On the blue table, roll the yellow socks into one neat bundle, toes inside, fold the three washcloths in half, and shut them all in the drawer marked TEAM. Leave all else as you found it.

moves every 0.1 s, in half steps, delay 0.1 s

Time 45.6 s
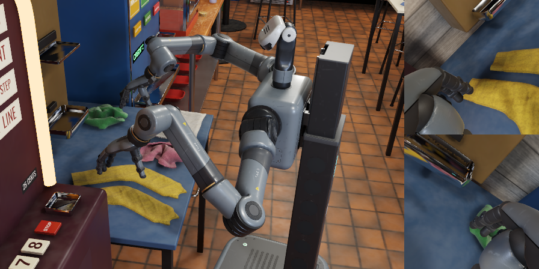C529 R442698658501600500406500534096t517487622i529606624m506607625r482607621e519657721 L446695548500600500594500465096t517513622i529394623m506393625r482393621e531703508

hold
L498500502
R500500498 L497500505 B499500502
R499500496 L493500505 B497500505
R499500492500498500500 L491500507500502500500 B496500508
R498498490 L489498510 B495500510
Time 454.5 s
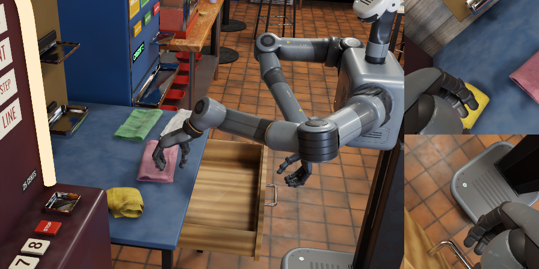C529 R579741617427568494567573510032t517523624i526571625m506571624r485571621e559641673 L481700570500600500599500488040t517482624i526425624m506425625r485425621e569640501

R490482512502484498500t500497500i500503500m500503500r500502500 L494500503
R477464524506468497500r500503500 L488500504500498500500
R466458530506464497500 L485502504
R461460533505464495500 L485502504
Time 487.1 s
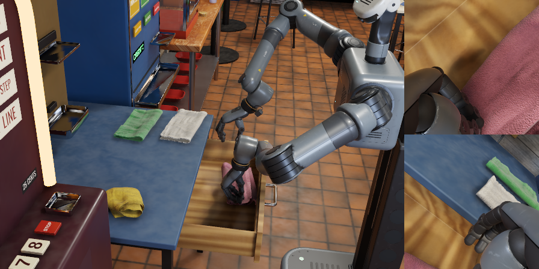C529 R531730661502600499401502512038t517519624i526574625m506574625r485574621e586621717 L541762616546588494588453489000t515458624i524452624m506453624r487453621e556675530

L500494500
L496488501
L490480502
L479472505501500506500
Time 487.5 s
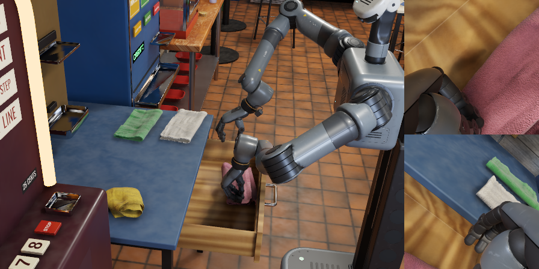C529 R531730661502600499401502512038t517519624i526574625m506574625r485574621e586621717 L541761616546588494588453489000t515458624i524452624m506453624r487453621e556675530

L467468511502500512500
L457472513503500518500e489484508
L451482512503500520500t502500500i500498501m500496501r500496500
L455492511501500520500i500496501
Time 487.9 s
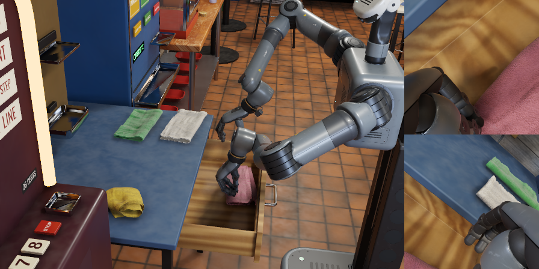C529 R531730661502600499401502512038t517519624i526574625m506574625r485574621e586621717 L533754618537593495592462489000t515458624i524452624m506453624r487453621e554671531

L463496510501500518500t501500500m500496501
L479498505502500512500t500498499
Lt500498499m500499500
hold
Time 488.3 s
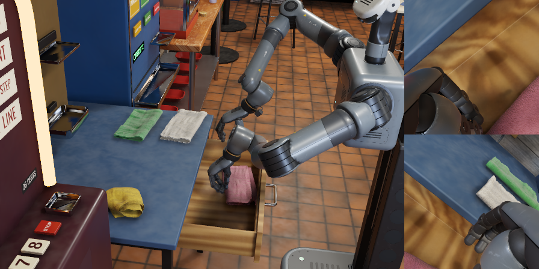C529 R531730661502600499401502512038t517519624i526574625m506574625r485574621e586621717 L526754620527596497595473489000t516459624i524448625m506449625r487449621e554672532

Lt501497499i500501499
Lt501496499i500502499m500501500
hold
Lm500501499
Lm500501499
hold
Lt501496499
hold
hold
hold
hold
hold
Lt501497499
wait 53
L506502497500500498500
L513502494499500494500
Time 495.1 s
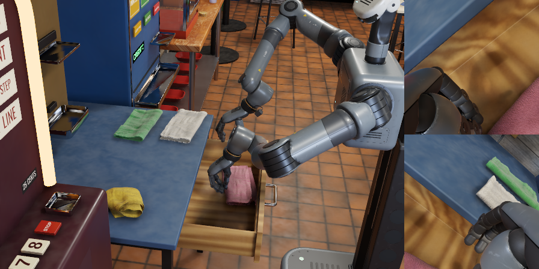C529 R531730661502600499401502512038t517519624i526574625m506574625r485574621e586621717 L526754620527596497595472489000t516459624i524448625m506449624r487449621e554672532

L519504493498500490500
L523506492498500488500
L527510492498500486500
L527514494499500484500
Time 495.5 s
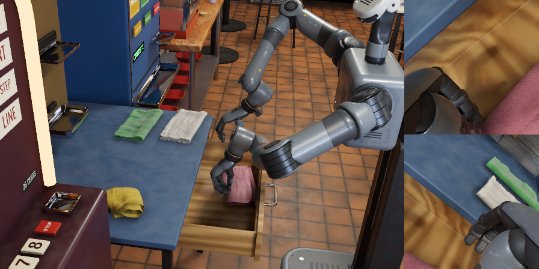C529 R531730661502600499401502512038t517519624i526574625m506574625r485574621e586621717 L530755618533594496594466489000t516459624i524448625m506449624r487449621e554672531

L528518496500500486500
L528520496498500488500t500497499
L524522496498500490500e501504504
L516522497499500492500
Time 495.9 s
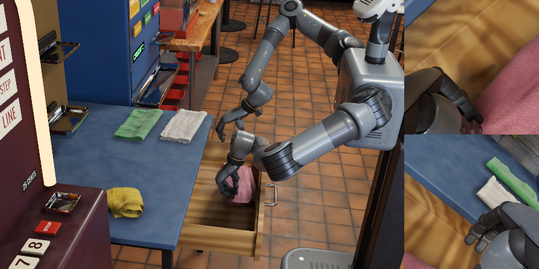C529 R531730661502600499401502512038t517519624i526574625m506574625r485574621e586621717 L537759617544590495589456489000t516459624i524448625m506449624r487449621e555674531

L506520499t501495499i500505499m500505500r500504500
L502516500500500498500t502483494i499512496m500508498
Lt504471487i498518492m500511496
Lt506465482i498520490m500511494
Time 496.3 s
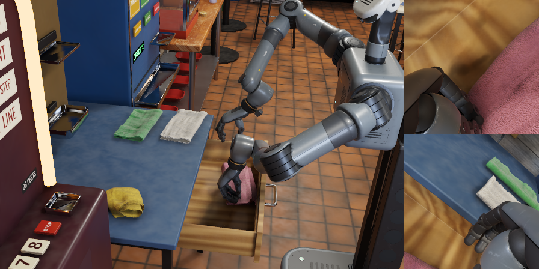C529 R531730661502600499401502512038t517519624i526574625m506574625r485574621e586621717 L538762617546588494588453489000t516459624i524450625m506451625r487451621e555675532

Li498520490m500511494
hold
L502504500t507467483
L496504499
L492504499
L486502500
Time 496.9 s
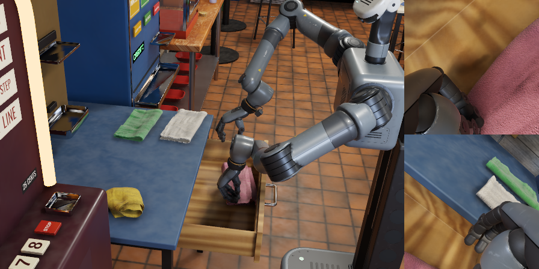C529 R531730661502600499401502512038t517519624i526574625m506574625r485574621e586621717 L538762617546588494588453489000t515457623i524452624m506452625r487453621e555675532

L484502503
L484502501
L486502500
L484502501
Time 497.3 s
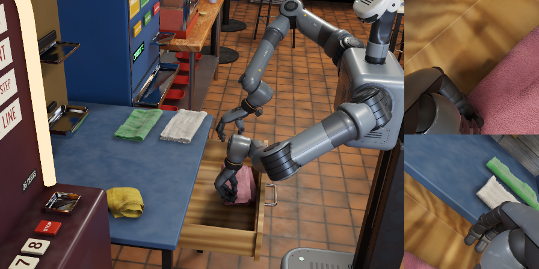C529 R531730661502600499401502512038t517519624i526574625m506574625r485574621e586621717 L535762617547588494588453489000t515457623i524452624m506452625r487453621e555675533

L484502501
L484502501
L486502500
L484502501
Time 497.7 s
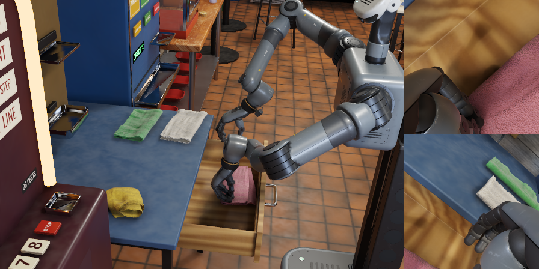C529 R531730661502600499401502512038t517519624i526574625m506574625r485574621e586621717 L531762618547588494588453489000t515457623i524452624m506452625r487453621e554674535

L486502500
L492502501
L496502501
hold
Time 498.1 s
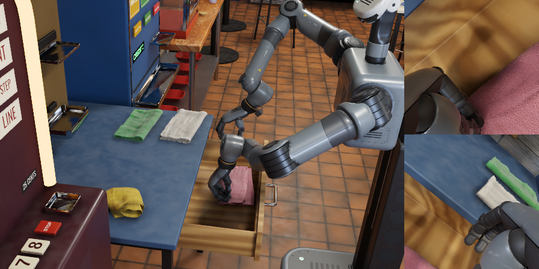C529 R531730661502600499401502512038t517519624i526574625m506574625r485574621e586621717 L529762618547588494588453489000t515457623i524452624m506452625r487453621e554674535

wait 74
L500498500
L498490500500500502500
L494484499501500508500
L490478500502500514500
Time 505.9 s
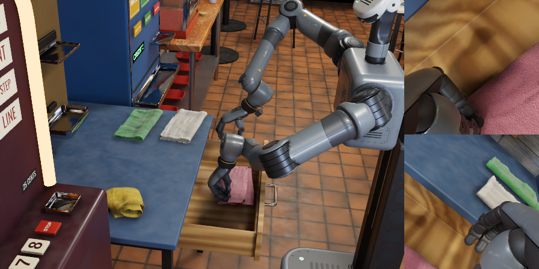C529 R531730661502600499401502512038t517519624i526574625m506574625r485574621e586621717 L529761618546589494588453489000t515457623i524452624m506451625r487453621e554674535

L484482501503500518500
L478490500501500518500e497492496
L484504499500500514500
L488512502502500512500
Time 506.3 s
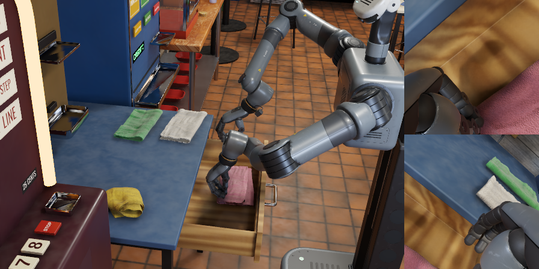C529 R531730661502600499401502512038t517519624i526574625m506574625r485574621e586621717 L525758618535593496593464489000t515457623i524451624m506451625r487453621e554672533

L496516501t502501500i500497500m500498499r500496500
L500512500t504480492i499510495m500507496r500500499
L500508500t506471486i499518492m500511494r500501500
Lt506466483i498522490m500513494r500502500
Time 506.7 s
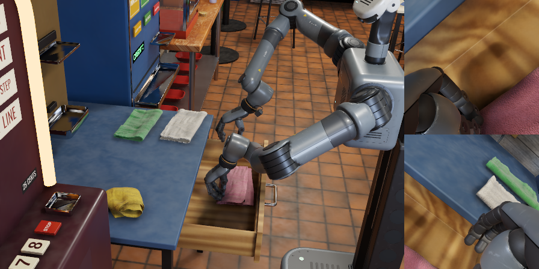C529 R531730661502600499401502512038t517519624i526574625m506574625r485574621e586621717 L524761618530595496595469489000t515457623i524450625m506450625r487451621e554674533

hold
Lt507468483
hold
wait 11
L506500499
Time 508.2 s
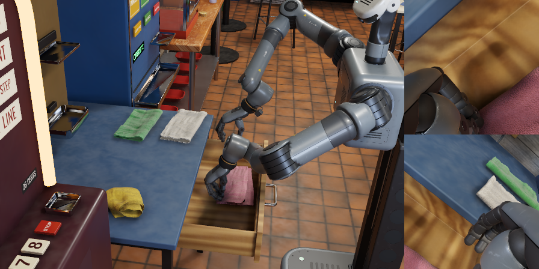C529 R531730661502600499401502512038t517519624i526574625m506574625r485574621e586621717 L524761618530595496595469489000t514456623i524452624m506450626r487453621e554674533

L510500498
L512500498
L514500498
L514500498
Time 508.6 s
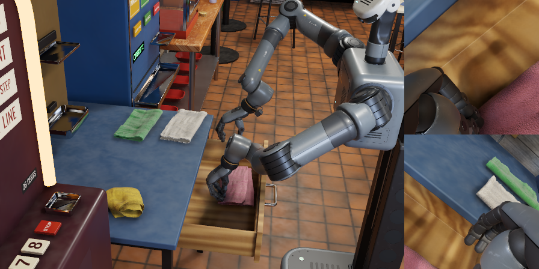C529 R531730661502600499401502512038t517519624i526574625m506574625r485574621e586621717 L526761618530595497595469489000t514456623i524452624m506450626r487453621e555675532

L512500500
L512500500
L510500500
L506500499
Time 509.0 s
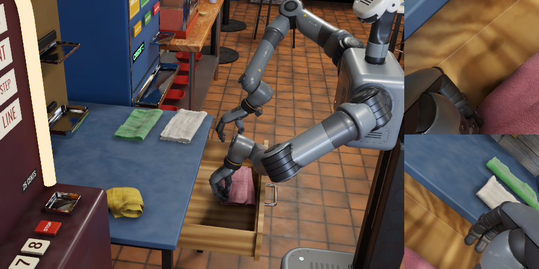C529 R531730661502600499401502512038t517519624i526574625m506574625r485574621e586621717 L528761617530595496595469489000t514456623i524452624m506450626r487453621e555675532

hold
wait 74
L500498500
hold
L500496500
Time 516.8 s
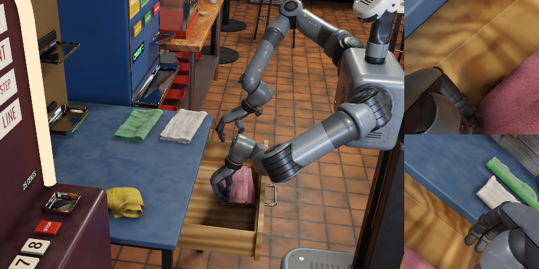C529 R531730661502600499401502512038t517519624i526574625m506574625r485574621e586621717 L529761617530595496595469489000t514456623i524452624m506450626r487453621e555675531

hold
L500496500
hold
hold
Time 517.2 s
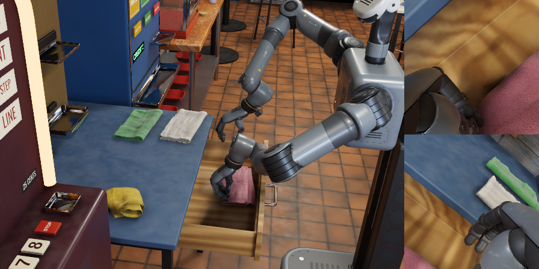C529 R531730661502600499401502512038t517519624i526574625m506574625r485574621e586621717 L529760617530595496595469489000t514456623i524452624m506450626r487453621e555675531

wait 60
L504500499
L508500499
L510500498
L510500498
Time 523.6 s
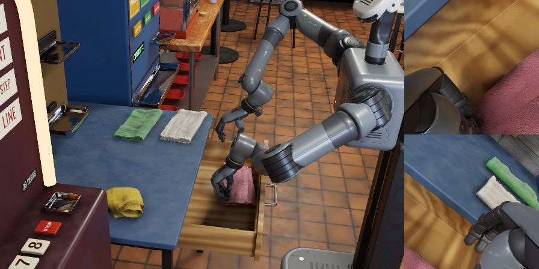C529 R531730661502600499401502512038t517519624i526574625m506574625r485574621e586621717 L530760617530595497595469489000t514456623i524452624m506450626r487453621e556675531

L510500498
L510500498
hold
hold
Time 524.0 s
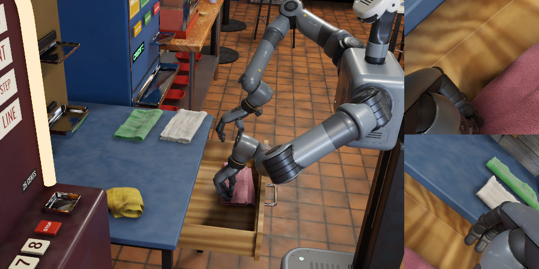C529 R531730661502600499401502512038t517519624i526574625m506574625r485574621e586621717 L532760617530595496595469489000t514456623i524452624m506450626r487453621e556675530

hold
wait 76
R500506502 L500496500500500502500t507469484i498519491m500512493
R501514504 L502490500501500504500t505481491i499509496m500502498r499493501
R499522504 L502484498501500506500t503507500i501490501m500491500r499484501
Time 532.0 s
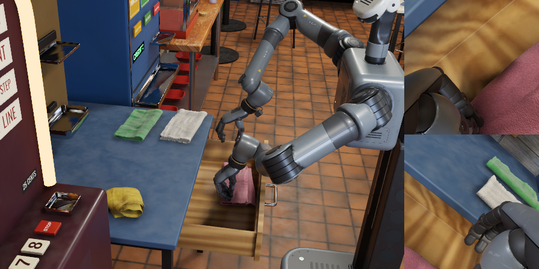C529 R531731662502600499401502512038t517519624i526574625m506574625r485574621e586621717 L531760617529596497595470489000t514456623i524451624m506450626r487453621e556675530

R499528504 L500482498501500508500t502520501i502476501m500482499r498473502e497488494
R499534506 L498482498500502510500t502519501i502477500m500479499r498481500
R497538509 L495482497500500510500t501520500m500485499r499491499
R496540511500500498500 L491484495502500512500t500511500m500491500r500496498
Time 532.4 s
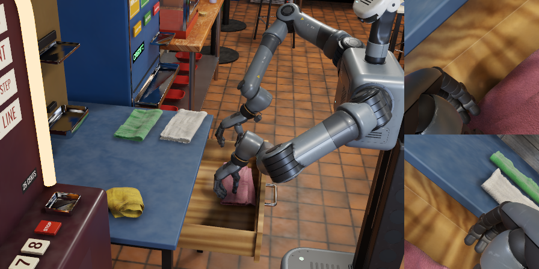C529 R531738663502600499401502512038t517519624i526574625m506574625r485574621e583626716 L531755616522597497597478488028t517474624i526429625m506430625r485428622e556673528

R495538509 L487486494502500514500i500497500m500496500
R495538507 L489490496502502514500
R495538505 L491496497502502514500r500499500
R496538503500500498500 L494502499500500514500
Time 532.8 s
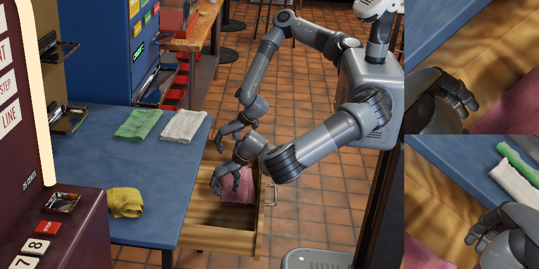C529 R530747665503600499401503512038t517519624i526574625m506574625r485574621e581632715 L528753616512599499599488488038t516481624i526426625m506426625r485426621e557673526

R496540501e481524485 L496508501500500512500
R496540501 L498514500502500510500
R498538500 L500518498501500508500
R498534500 L500524498
